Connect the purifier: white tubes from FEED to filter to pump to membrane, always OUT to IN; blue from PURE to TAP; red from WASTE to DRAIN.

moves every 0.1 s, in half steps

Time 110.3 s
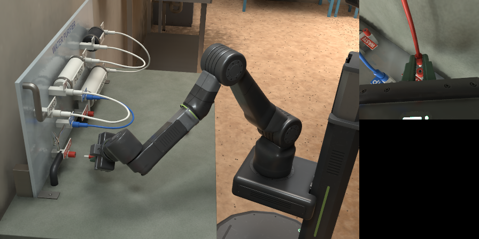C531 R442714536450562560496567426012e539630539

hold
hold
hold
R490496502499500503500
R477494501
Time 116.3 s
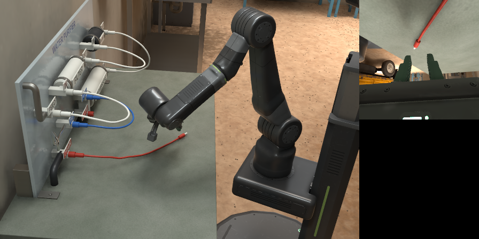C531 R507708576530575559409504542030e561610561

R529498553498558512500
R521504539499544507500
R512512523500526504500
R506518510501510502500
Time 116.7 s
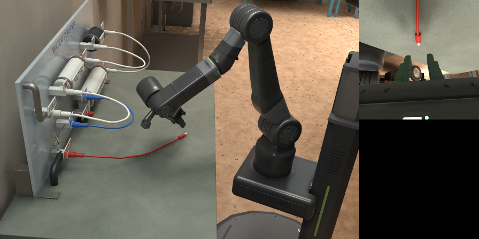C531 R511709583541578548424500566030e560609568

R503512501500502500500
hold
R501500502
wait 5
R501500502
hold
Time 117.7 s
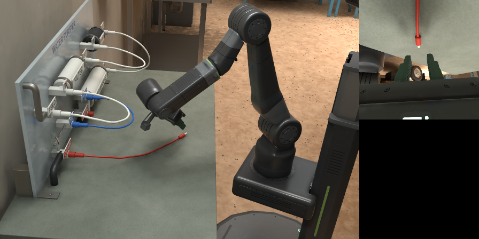C531 R511711583542577548425500566030e559609567

hold
hold
R508514510503502497500
R517532519507504495500
R516546517505504496500
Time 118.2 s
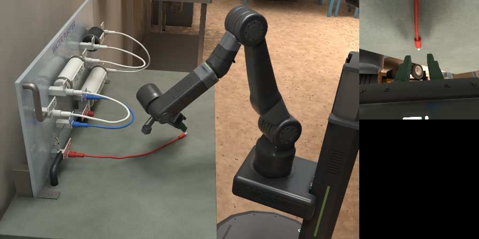C531 R513715586544575549426500567030e556611567

R510550509
R506542504
R503528501
R503514501
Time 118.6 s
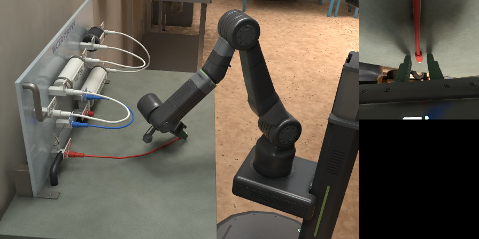C531 R514724586545575549426500567030e551613565

R501506502500500500500
R501502502
hold
R503498501500500500470
R503498501
hold
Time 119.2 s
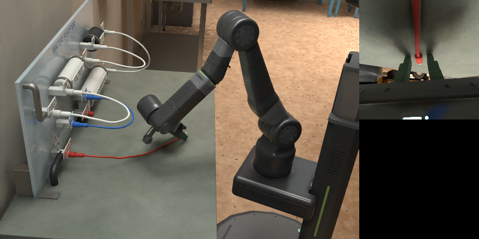C531 R514724587545574549426500567030e550614565

hold
hold
hold
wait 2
R500486500
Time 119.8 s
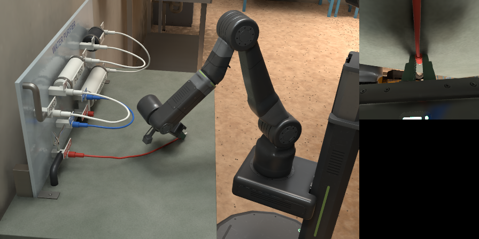C531 R514724587545574549426500567012e550614565

R496472502499496503500
R481464506492480508500
R462462512486462512500
R446464516479448517500
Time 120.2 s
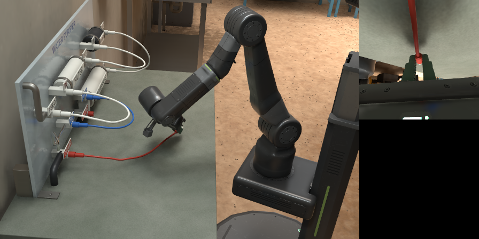C531 R509717588534579551417500556012e557610567

R440466517476438521500
R437470515476434521500
R439474515475436519500
R443480515475436519500
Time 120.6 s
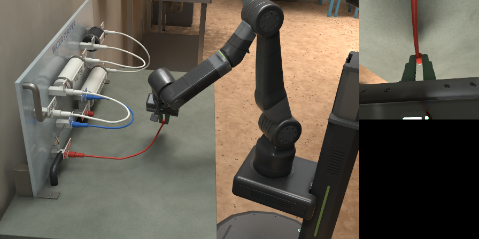C531 R495711591499590543401493513012e570605574

R450484516477436523500
R457490516478440526500
R461496516477444529500
R466502516478448531500
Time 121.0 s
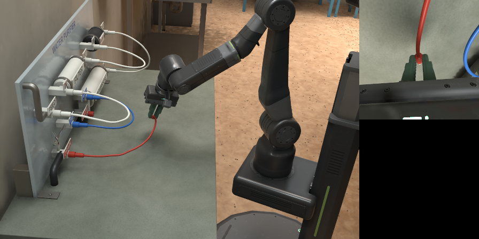C531 R485709594467593519408474471012e579602580

R472504516481454532500
R478506514485464532500
R480506510488470529500
R484506509490476524500
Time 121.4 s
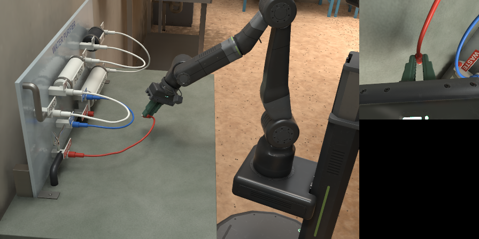C531 R480711597444583496428450452012e581601584

R483506507491480519500
R484506504491480519500
R483506505489480520500
R480506504489480520500
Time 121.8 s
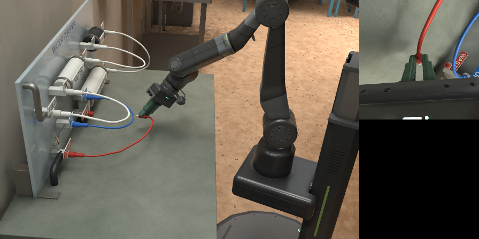C531 R476712599434573482444436447012e577602588

R471504503488476522500
R458504503484470528500
R441502503479466533500
R424502504475462534500
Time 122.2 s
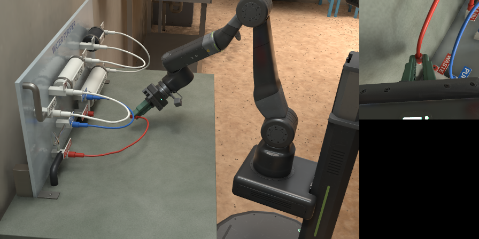C531 R467713600427556460469422446012e563607598

R416500502474460532500
R420500501478468524500
R431500501485478515500
R452498499
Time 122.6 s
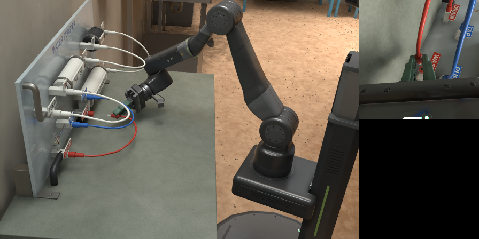C531 R449714601431535436496411455012e543620611

R471498499496496502500
R487498499
R496500500500500500500
hold
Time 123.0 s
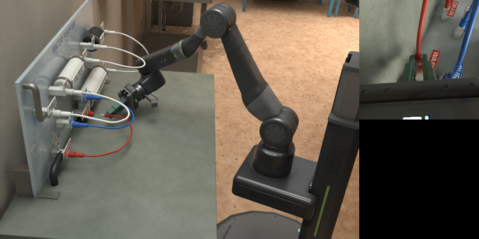C531 R445714601432533435498410456012e540622611

hold
hold
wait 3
R490498502
R477498503501498502500
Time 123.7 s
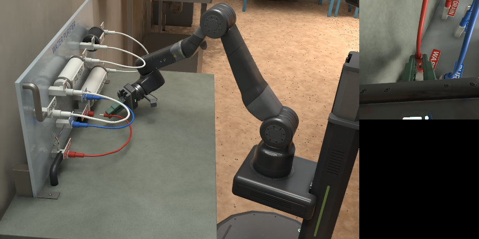C531 R443714601432534435498410456012e540622611

R475498502
R479498502
R483498501
R487498501
